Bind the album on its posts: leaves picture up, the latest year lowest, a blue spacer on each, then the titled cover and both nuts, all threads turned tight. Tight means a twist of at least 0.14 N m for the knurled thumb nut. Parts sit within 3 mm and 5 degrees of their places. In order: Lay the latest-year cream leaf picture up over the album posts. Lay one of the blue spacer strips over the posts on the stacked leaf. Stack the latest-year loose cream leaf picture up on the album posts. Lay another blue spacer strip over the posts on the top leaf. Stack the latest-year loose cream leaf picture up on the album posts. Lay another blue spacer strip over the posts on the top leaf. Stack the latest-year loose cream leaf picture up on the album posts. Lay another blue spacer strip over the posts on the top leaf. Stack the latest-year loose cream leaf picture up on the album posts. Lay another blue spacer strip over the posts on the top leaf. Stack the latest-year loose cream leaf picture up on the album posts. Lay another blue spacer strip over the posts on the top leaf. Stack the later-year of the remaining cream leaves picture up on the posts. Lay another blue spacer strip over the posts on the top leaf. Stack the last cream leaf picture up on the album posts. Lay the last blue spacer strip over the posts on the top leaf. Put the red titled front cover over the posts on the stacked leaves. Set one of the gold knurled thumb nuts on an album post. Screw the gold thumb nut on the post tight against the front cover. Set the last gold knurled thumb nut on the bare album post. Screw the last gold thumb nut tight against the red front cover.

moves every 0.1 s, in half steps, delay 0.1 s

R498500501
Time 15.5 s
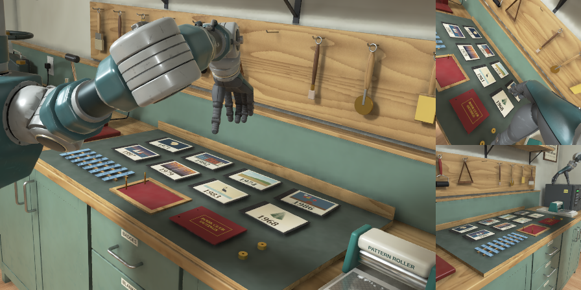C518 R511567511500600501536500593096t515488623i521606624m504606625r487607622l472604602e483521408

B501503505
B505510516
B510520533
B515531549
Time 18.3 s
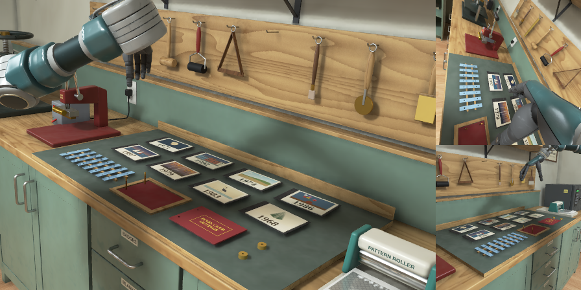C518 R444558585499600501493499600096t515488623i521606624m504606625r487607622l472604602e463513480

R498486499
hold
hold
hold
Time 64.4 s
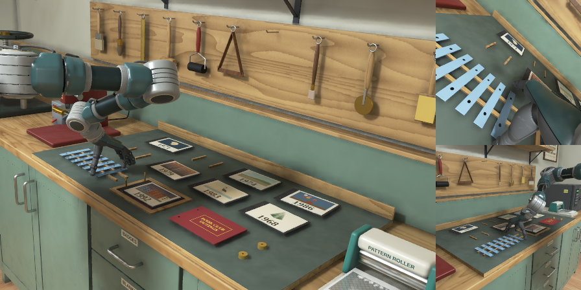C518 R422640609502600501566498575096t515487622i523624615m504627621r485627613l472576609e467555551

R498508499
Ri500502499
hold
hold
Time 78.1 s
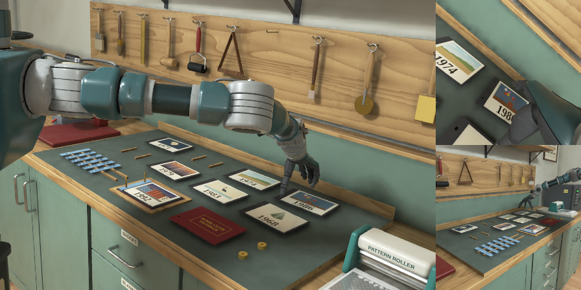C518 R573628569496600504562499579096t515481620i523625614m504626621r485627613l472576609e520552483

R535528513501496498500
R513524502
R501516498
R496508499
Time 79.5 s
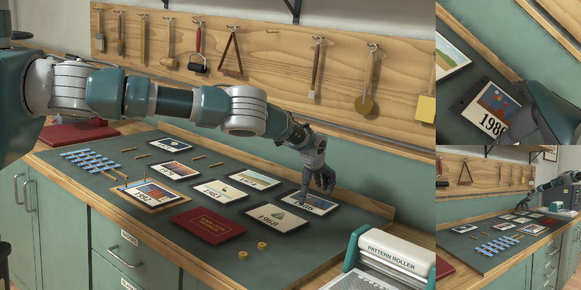C518 R581635572497600505559498581096t515488623i523623616m504626621r485627613l472576609e519556491

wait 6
R491494498
hold
hold
hold
R489508499498502501500t500501500i500502498
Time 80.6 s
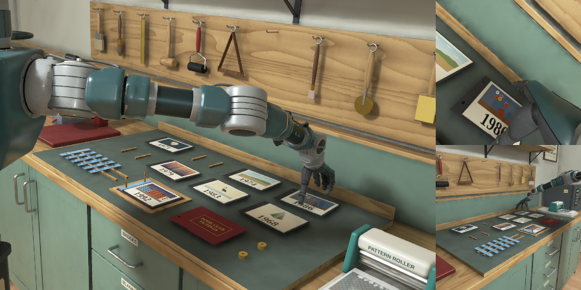C518 R580635572497600505559498581096t515488623i523623616m504626621r485627613l472576609e519556491

R485520500
R485526500
R491522498t500502501i500502499
R493516498
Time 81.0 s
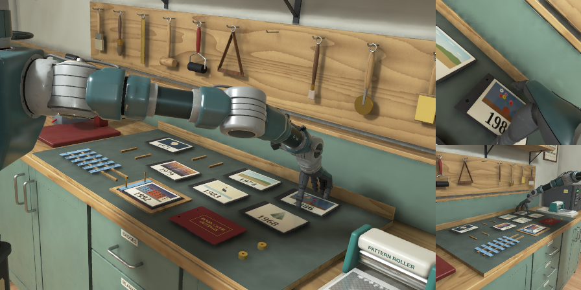C518 R579640572497600504560499580096t515489623i523622616m504626621r485627613l472576609e518557492

R495512497t500501500
Rt500498499i501502498
hold
Rt501500500i500502498
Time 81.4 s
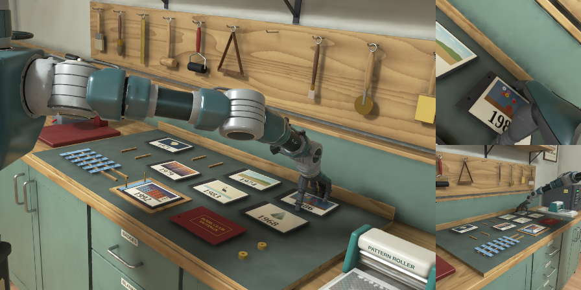C518 R579642572497600504560499580096t515489623i523623616m504626621r485627613l472576609e518558493

Rt501502501i500502499
Rt501500500m500495502
Rt500501501m500494503
Rt499500500i500502498m500494502
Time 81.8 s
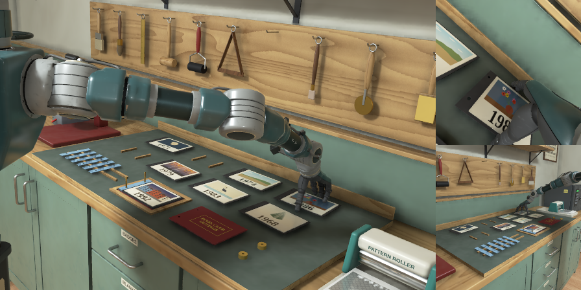C518 R579642572497600504560499580096t516490623i523624615m504622623r485627613l472576609e518558493

Ri500502498m500494502
Rt500498499m500494502
Rt500499500i500502499m500494502
Rt500501501m500494502
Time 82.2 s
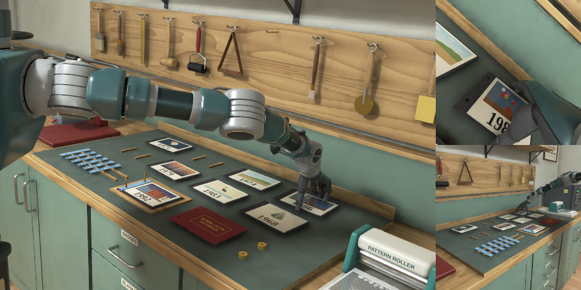C518 R579642572497600504560499580096t515489623i523622616m504617625r485627613l472576609e518558493

Rt500505502m500494502
Rt500504501i500502498m500494501
Rt500502501m500494502
hold
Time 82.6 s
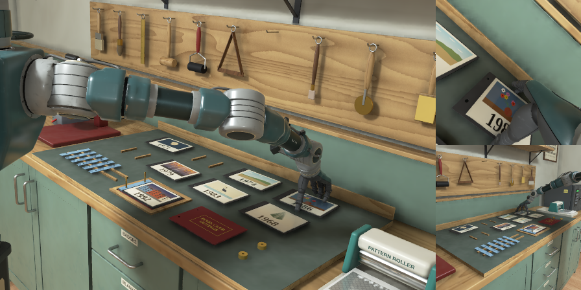C518 R579642572497600504560499580096t515488623i523623616m504614625r485627613l472576609e518558493

Rt499504501i500502498
Rt499506501
R495500497
R495504497
R496508499t501504502i501502499
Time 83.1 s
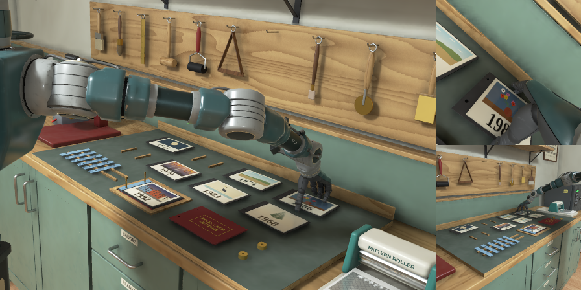C518 R579642572497600504560498580096t515488623i523621617m504614626r485627613l472576609e518558493

Rt501507502
R493504498
R493494498t500505502i500502499
R494478500t501495498i500502498
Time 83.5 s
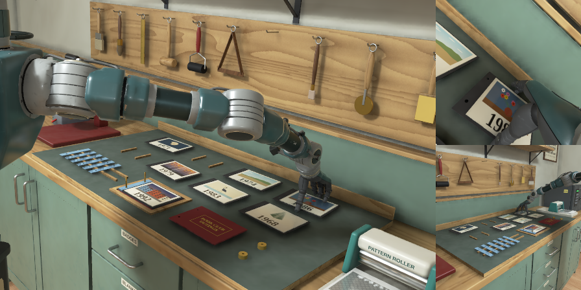C518 R579642572498600505560498580096t516488623i524623616m504614626r485627613l472576609e518559493

R492454500t500494498m500494502
R487434499t503496498m500496501
R480436497t503501501i500502499m500499500
R475450499t502500500m500497500
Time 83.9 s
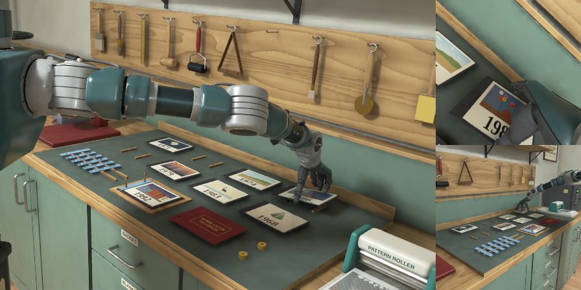C518 R578633572497600504560499580096t518483621i524622616m504610627r485627613l472576609e519555490

R479474500t497500500m500497501
Rt496499500i500502499
Rt496500500i500502499
Rt498500500
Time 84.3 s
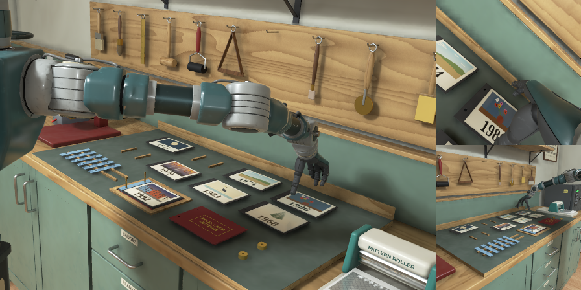C518 R575629572497600504560499580096t516482621i524624615m504607628r485627613l472576609e520553486

Ri500502499
Ri500502499
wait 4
Rt499506502m500517494
Rt500505502
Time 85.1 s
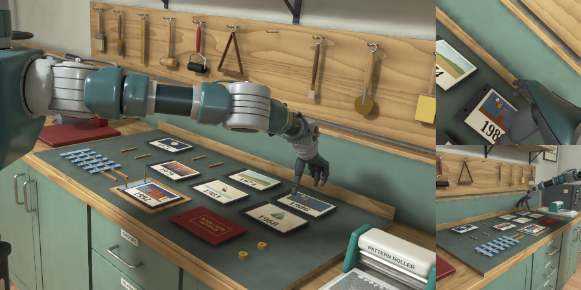C518 R575629572497600504560499580096t514483621i524627613m504608628r485627613l472576609e520553486

Rm500515493
Rm500506497
hold
Rt501500500
